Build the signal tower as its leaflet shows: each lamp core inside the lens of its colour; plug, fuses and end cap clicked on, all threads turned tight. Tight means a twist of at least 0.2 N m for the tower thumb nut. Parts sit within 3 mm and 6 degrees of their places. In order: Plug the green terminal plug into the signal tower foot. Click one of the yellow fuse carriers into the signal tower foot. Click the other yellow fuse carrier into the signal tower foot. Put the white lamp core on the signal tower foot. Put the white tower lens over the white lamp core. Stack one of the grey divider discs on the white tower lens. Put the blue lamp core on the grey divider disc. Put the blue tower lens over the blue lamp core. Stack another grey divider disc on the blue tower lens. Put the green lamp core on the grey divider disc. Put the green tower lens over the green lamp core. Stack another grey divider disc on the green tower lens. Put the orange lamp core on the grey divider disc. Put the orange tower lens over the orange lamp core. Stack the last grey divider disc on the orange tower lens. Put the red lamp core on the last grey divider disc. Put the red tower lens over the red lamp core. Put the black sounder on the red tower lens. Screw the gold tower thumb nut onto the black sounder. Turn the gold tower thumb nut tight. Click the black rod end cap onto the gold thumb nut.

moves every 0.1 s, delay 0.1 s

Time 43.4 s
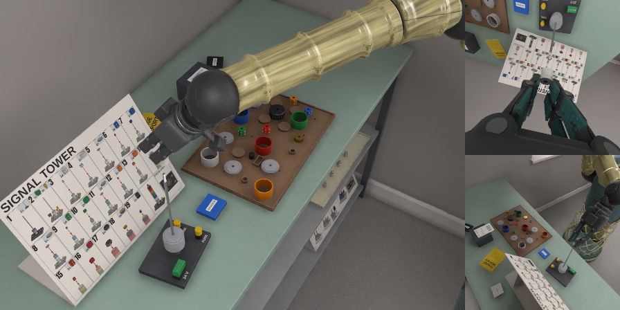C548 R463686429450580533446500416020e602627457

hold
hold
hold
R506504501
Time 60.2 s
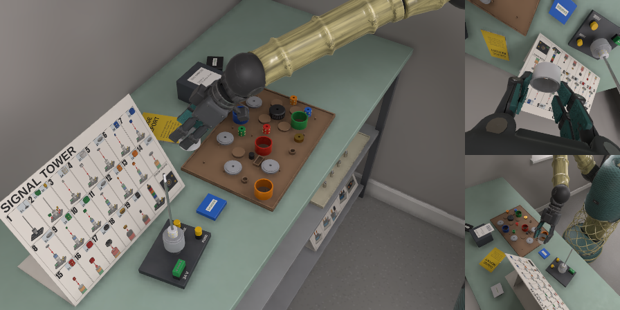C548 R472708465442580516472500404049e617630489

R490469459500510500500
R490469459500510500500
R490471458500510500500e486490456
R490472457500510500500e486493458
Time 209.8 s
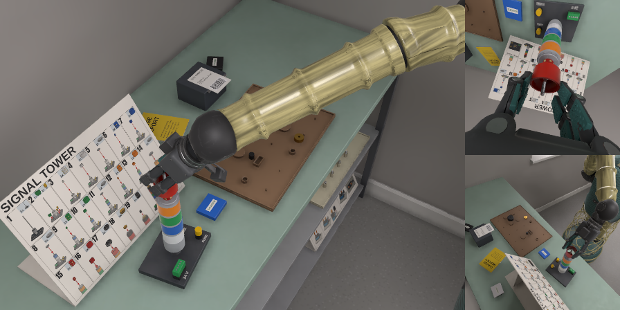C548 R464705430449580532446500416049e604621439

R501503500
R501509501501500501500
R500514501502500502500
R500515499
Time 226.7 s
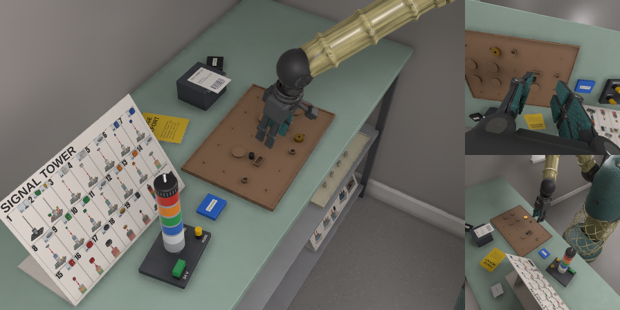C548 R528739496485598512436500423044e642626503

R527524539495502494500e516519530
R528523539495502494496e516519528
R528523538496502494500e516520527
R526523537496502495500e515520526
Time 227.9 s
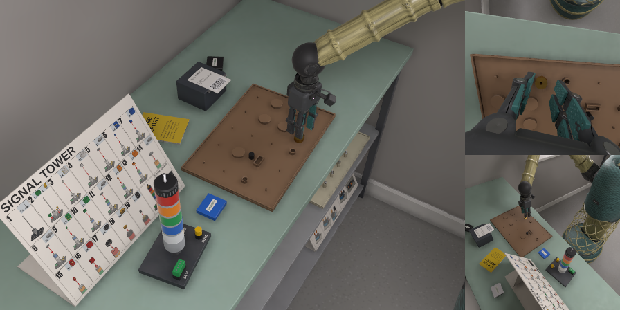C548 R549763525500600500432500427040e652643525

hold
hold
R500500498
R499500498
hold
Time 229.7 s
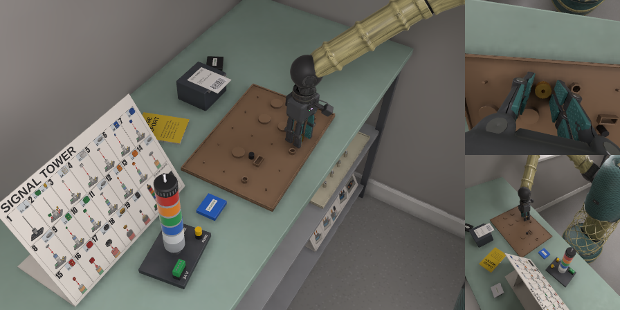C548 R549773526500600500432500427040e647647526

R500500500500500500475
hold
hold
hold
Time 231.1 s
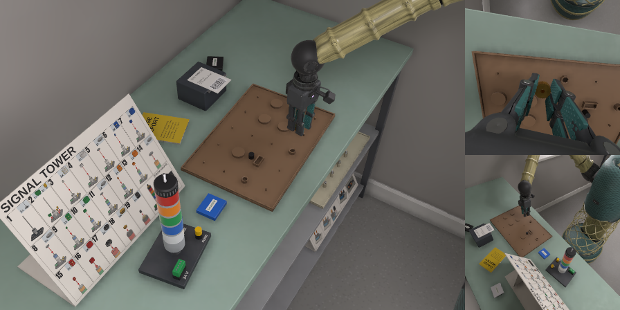C548 R546758523500600500436500423025e652642523

R474474472500486500500e485494490
R470474465500483500500e480496489
R470475463500481500500e478497488
R470474464500481500500e478498488
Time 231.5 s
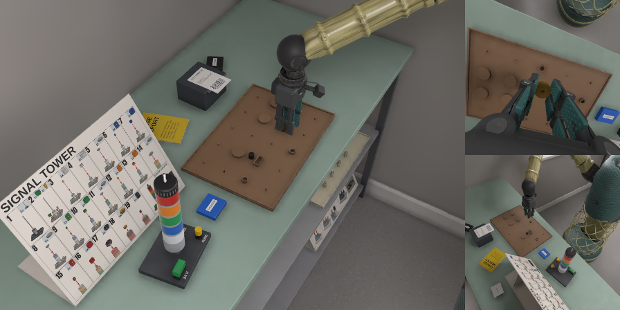C548 R534746509500600500457500410025e643640518

R469474465500482500500e477499488
R469474464500482501500e476499486
R469475464500481501500e476499485
R469475464500481500500e474500485
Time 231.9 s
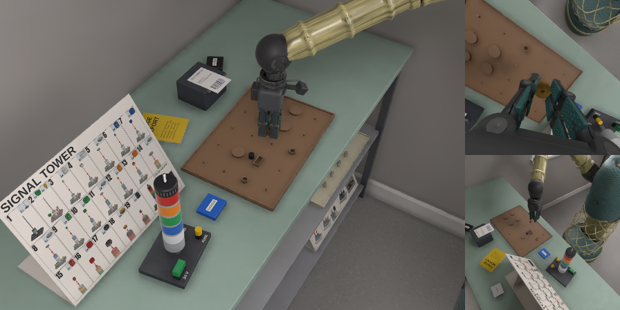C548 R521735494500600500484500401025e633639512

R469475464499482500500e474501484
R469474464499482500500e474501483
R470474464500481501500e474502482
R470474464500481501500e473502480
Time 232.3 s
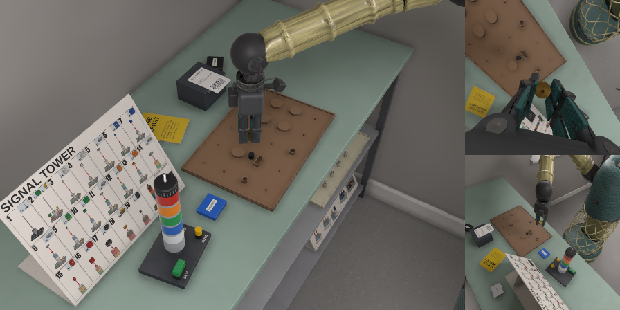C548 R507724478500600500512500401025e621640504

R469475464500482500500e472504479
R469475464500482500500e471505477
R469475464500482501500e471505476
R469474464500482501500
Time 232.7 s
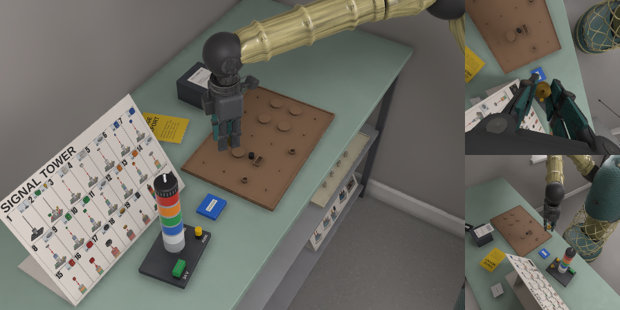C548 R493712462500600500539500408025e608642494

R469475465500481501500
R469476464500481500500
R469475464500482500500e469510467
R469474464500482501500e469512465
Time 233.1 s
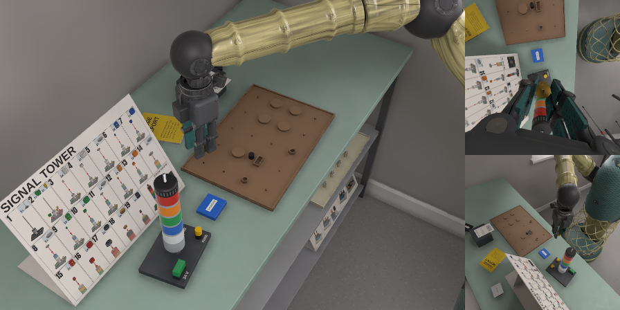C548 R479701446501600500564499423025e595645480

R470475465500482501500e470512461
R471476466500482501500e470514458
R474481470500484501500e473514460
R479487477501488501500e479513466
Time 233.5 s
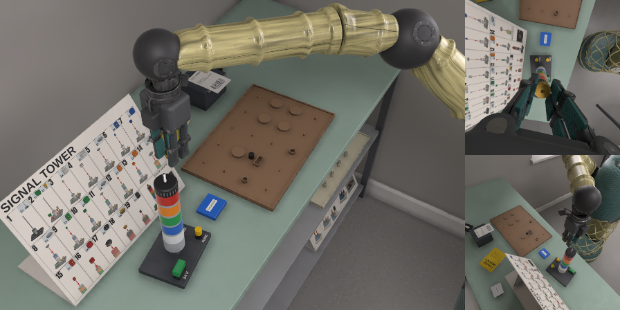C548 R467691432501600499582499442025e582651463

R486499485501492501500e486510479
R493510492500495500500
R497509498
hold
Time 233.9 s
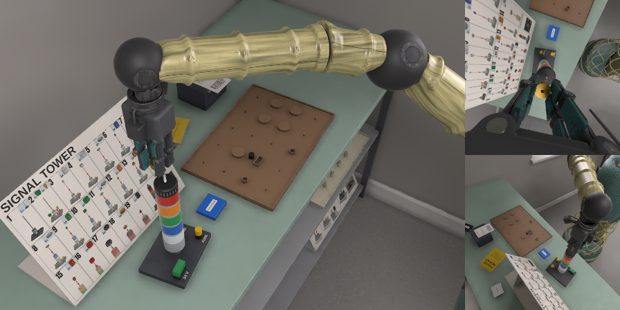C548 R463693428501600500586500450025e578655457

hold
hold
hold
hold
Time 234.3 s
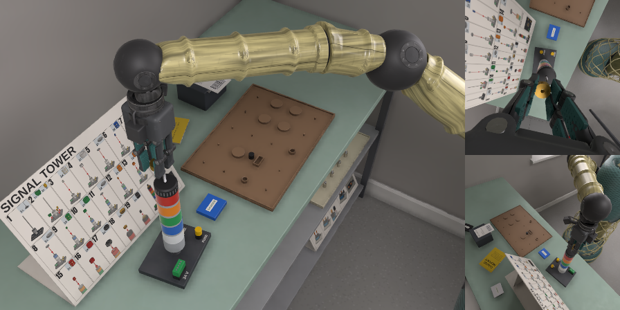C548 R463692427500600500586500450025e578655457

hold
R501500501
hold
hold
hold
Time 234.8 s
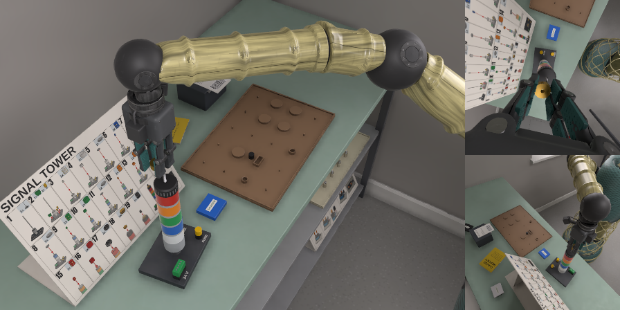C548 R463693428500600500586500450025e578655457

hold
R504505500501500500500
R508510501
R507511501501500500500
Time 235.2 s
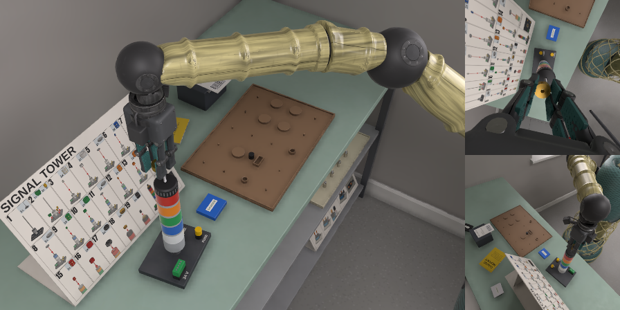C548 R464695428500600501586500449025e579653460

R503510501
R500509499
R500507500
R501504500
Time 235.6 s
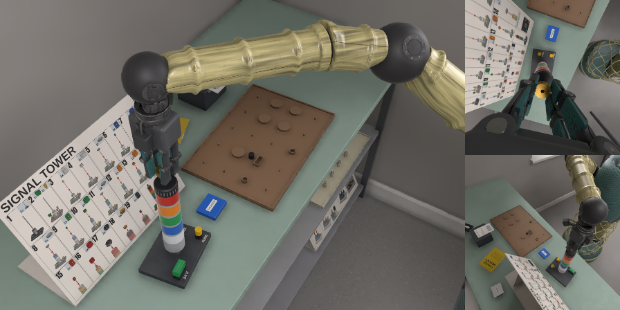C548 R465699428501600501586500450025e580653461

hold
R500500500
hold
R500500500
R500505500
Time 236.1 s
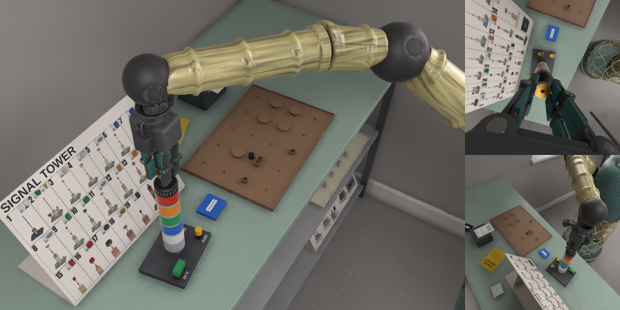C548 R465699428500600501586500449025e580654462

R500510500
R500510500
R500507500
hold
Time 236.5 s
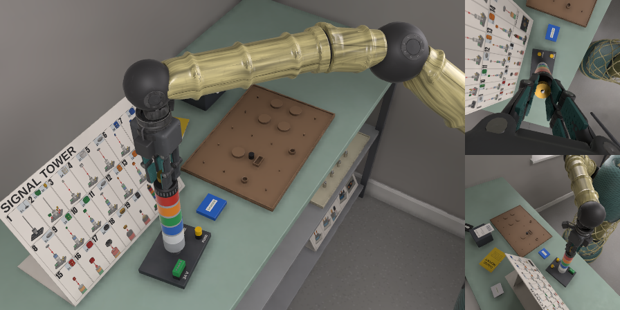C548 R465703428501600501586500449025e580654463

R500501500
R500500500
hold
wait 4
R500500500500521500500e501497498
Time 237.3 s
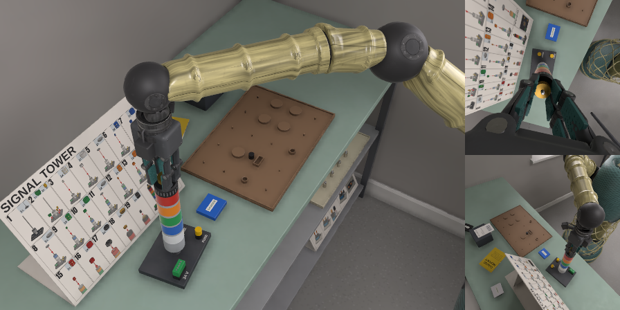C548 R465704428501600501586500449025e580654463

R500500500500543500500
R500499500501550500500e504491490
R500499499501550500500
R500499499501551500500
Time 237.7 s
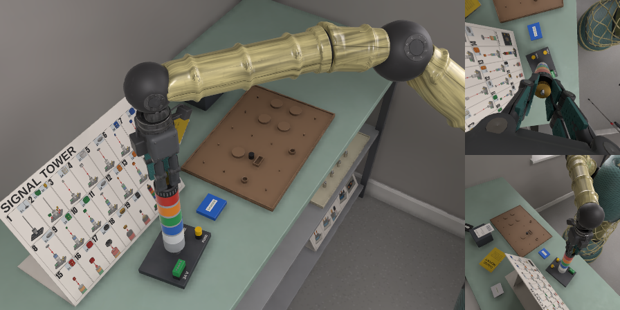C548 R465704428501600501534501406025e581651459

R500499499501551500500e504491488
R500499499501550500500
R500499499501550501500
R500500499501551501500e504490486
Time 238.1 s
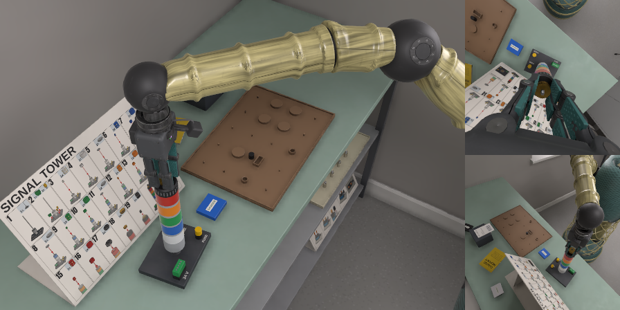C548 R465704429500600501459501409025e582647454

R500500498501551500500
R500500498501550500500
R500500498501550500500e502493485
R500500498501550500500
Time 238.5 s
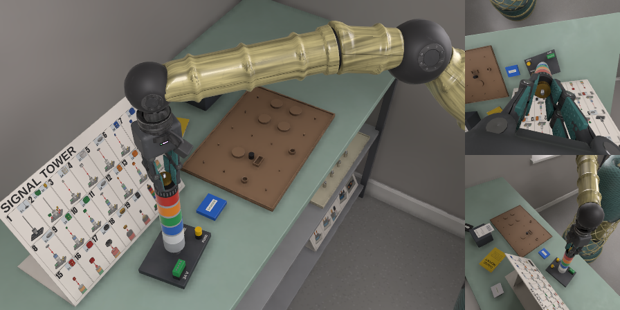C548 R465704429500600501407501463025e584643448

R500500498500550500500
R500500498500548500500
R500500498501546500500e500498492
R500500498501544500500e499500498
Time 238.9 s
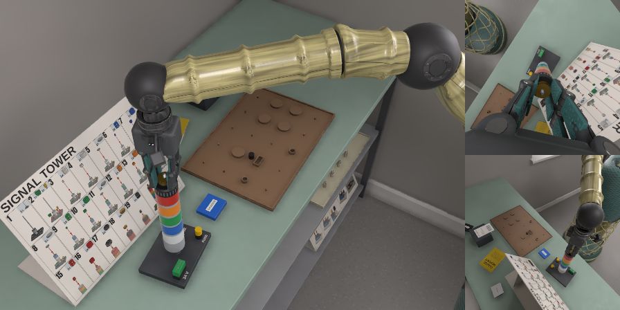C548 R465704429500600502406500535025e584641442

R500500498500544500500e499501501
R499500498500544501500e500500499
R499500498500544501500e500501501
R499500498500540501500e500500500
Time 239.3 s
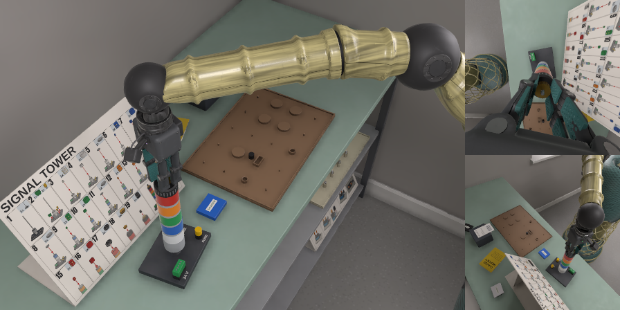C548 R465704429501600502448499585025e584641442

R499500498500523500500
R499500498500507500500
hold
hold
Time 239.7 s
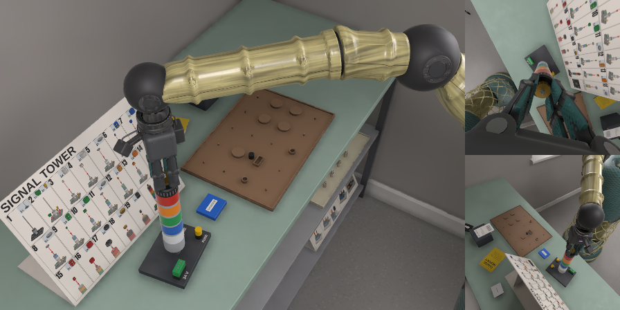C548 R465704429501600501467499594025e584641441

R499500498500499501510
hold
hold
R500501500500500500500
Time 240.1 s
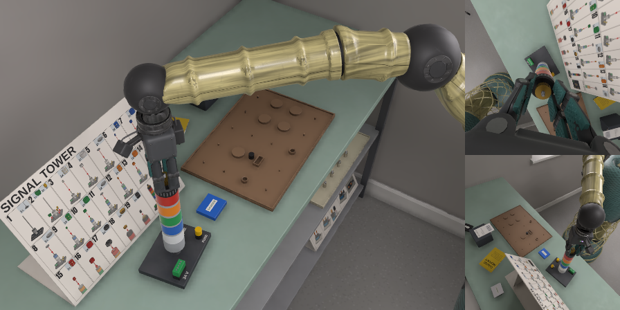C548 R465704428500600501466499594035e584641441

R501500500500498500500
R500499500500491500500
R500498500500482500500
R500498501500467500500e498504514
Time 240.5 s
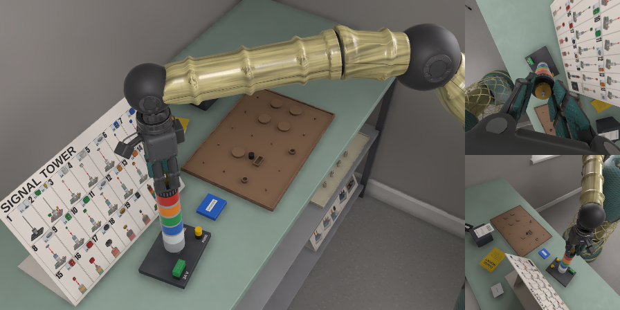C548 R465704428500600502454499589035e584641442

R500499501500453499500
R500500501499448499500
R500500499499448500500e497508518
R501499500500448500500
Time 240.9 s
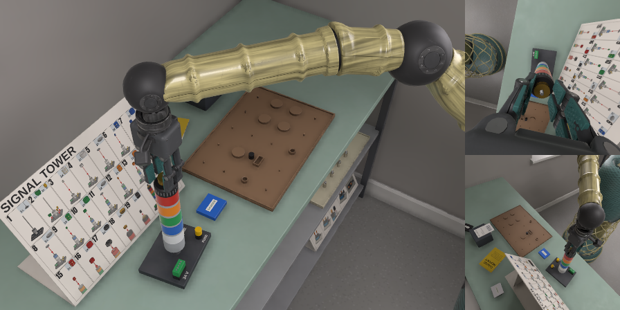C548 R465704428500600501406500534035e583644449

R501499501500448500500
R500500499499448499500e496510515
R500500499499447499500
R500500501500447500500e496510514
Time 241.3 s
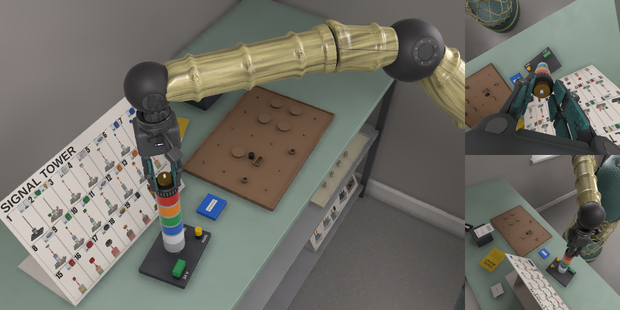C548 R465703428501600501410501456035e582648456

R501500500500448500500
R500499500500448500500e496511512
R499500500500448500500
R500500500500448499500
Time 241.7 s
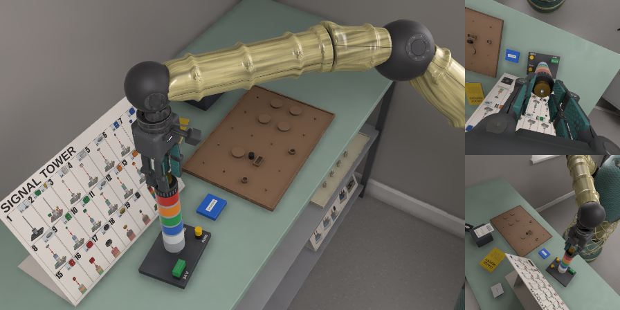C548 R465703428500600502468502405035e580652461

R501500500500448499500e495512510
R500499500499448500500
R500500501499448500500
R500500500500448500500e496510508
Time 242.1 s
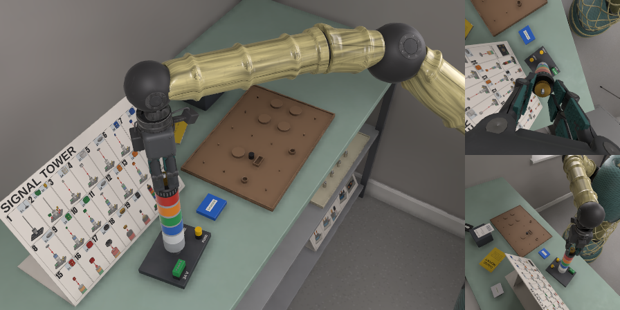C548 R465703429500600501545501411035e579656465

R500500498500447500500
R500501500500447499500e496511507
R500500501500448499500
R500499500500448500500e497510506
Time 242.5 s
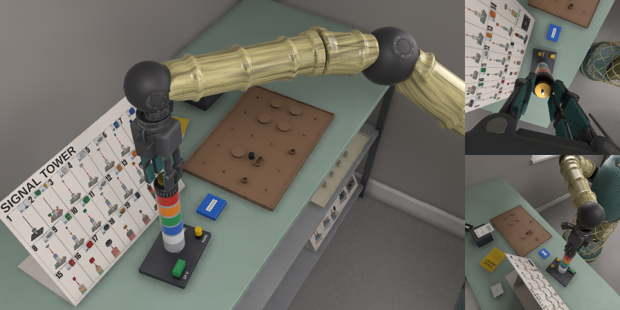C548 R465704428501600501595500470035e577661468

R500499499500448500500
R501500500500448500500e497510506
R501500500500447500500
R500500501500447499500
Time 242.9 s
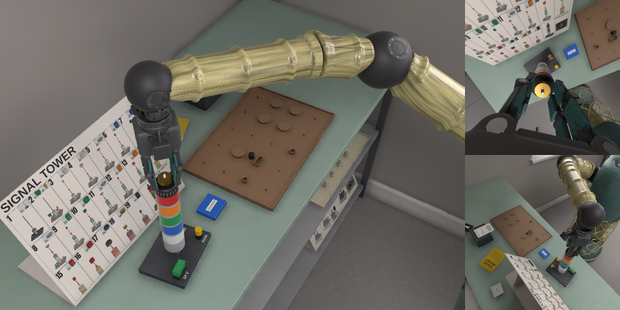C548 R465704428500600502588499547035e576665471

R500499500500448499500e496510503
R500501499499448500500
R500501500499448500500e497510505
R500499500500448500500
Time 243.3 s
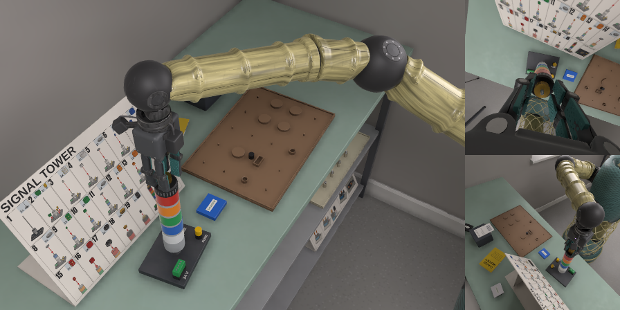C548 R465703429500600501528499596035e575669472

R500500499500452500500
R500500499500471500500e498505502
hold
hold
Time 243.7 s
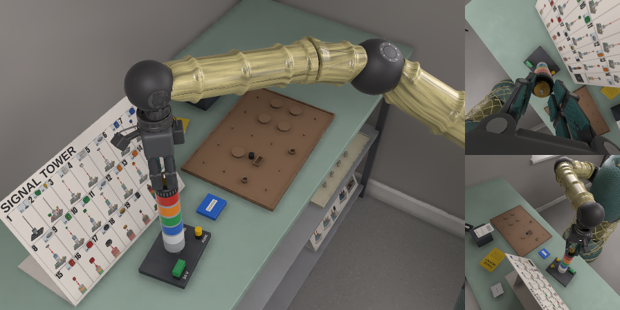C548 R465704428500600501483499599035e574671473

R500499500500500500466
hold
R500500500
hold
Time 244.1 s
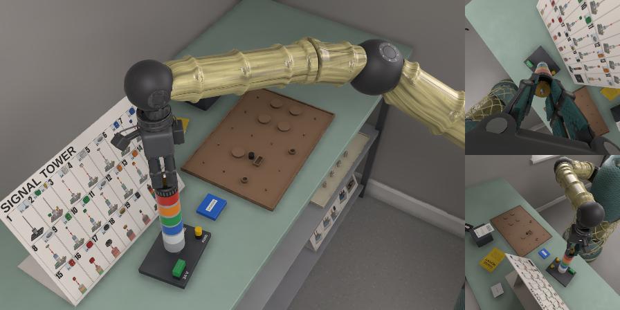C548 R465703428500600501483499599024e574671473

R500500501501505500500
R500500501501524500500
R500500501500543500500
R500500501500550500500
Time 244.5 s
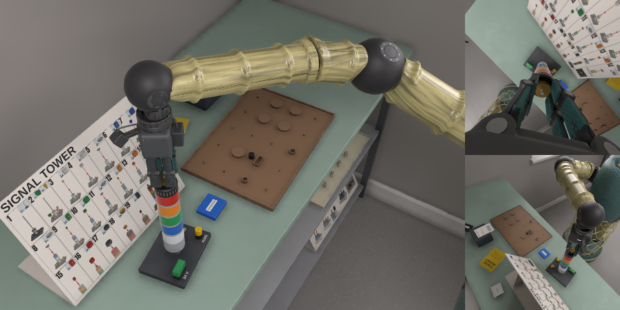C548 R465703428501600501516499599024e575669472

R500500500501552500500
R500500500501552500500e504491496
R500500500501551500500
R500500500501551500500
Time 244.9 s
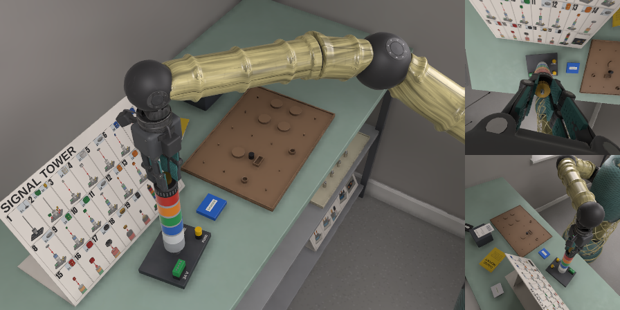C548 R465703428501600501581499559024e576664470

R500501500501551500500e503491495
R500501500501552500500
R500501500501553500500e503491494
R500501500501554500500
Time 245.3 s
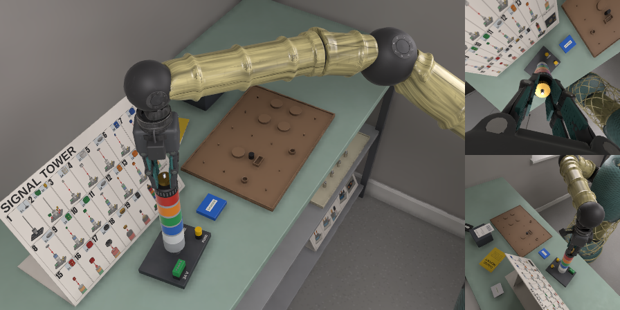C548 R465703428501600501599500484024e578660468

R500501500501554500500e504491493
R500501500501554500500
R500501500501553500500
R500501499501553501500e504489492
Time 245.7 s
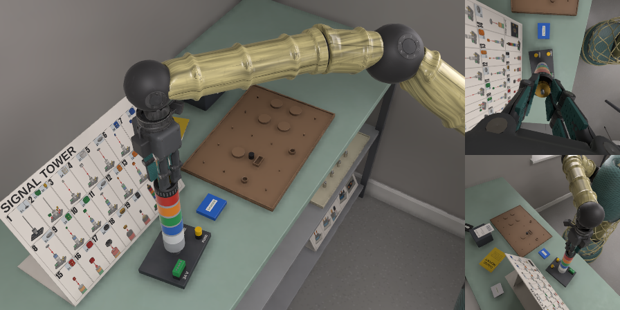C548 R465703428501600501556500417024e579655464

R499501499501554500500
R499501500501554500500e503491490
R500501499501553500500
R500501500501553500500
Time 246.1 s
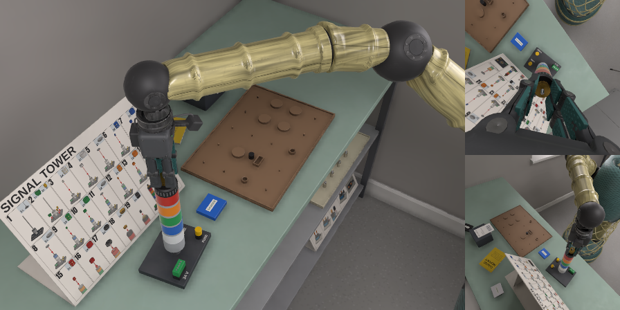C548 R465703428501600501478501402024e581651460

R500501499501554500500e503491487
R500502499501554500500
R500502499501554500500
R500502499501553500500e503491486
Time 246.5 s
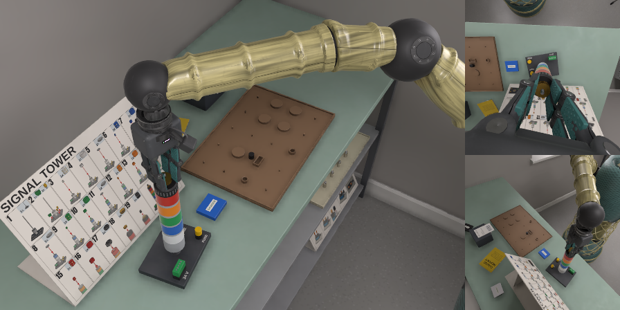C548 R465703428501600501414501449024e582647454

R500502499501553500500
R500502499501554500500
R500502499501554500500e502493484
R500502499501553500500
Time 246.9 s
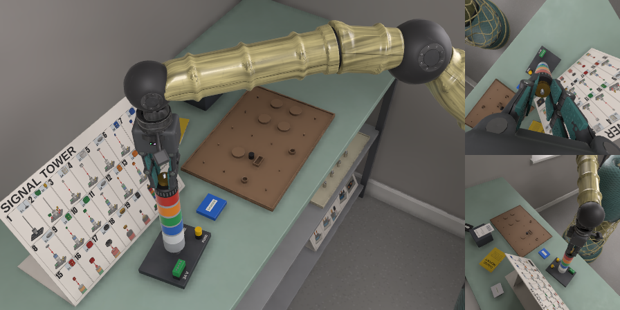C548 R465703428501600501404500528024e584643447

R500502499501553500500
R500503499501551500500e502495484
R500502499501547500500e501498494
R500502499501538500500e500500498
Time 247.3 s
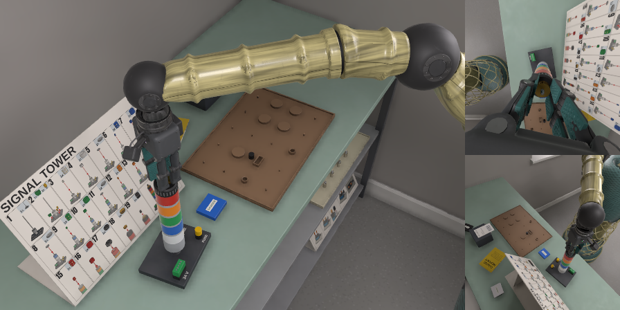C548 R465703429501600501450499587024e584641442

R500502499500520500500
R500502499500506500500
hold
hold
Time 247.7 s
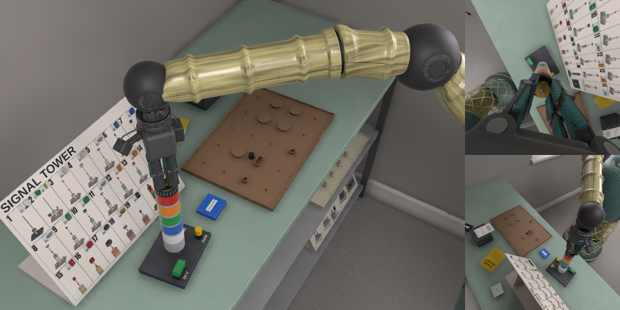C548 R465703429501600501467499594024e584641441

R500502499500499500510
hold
hold
hold
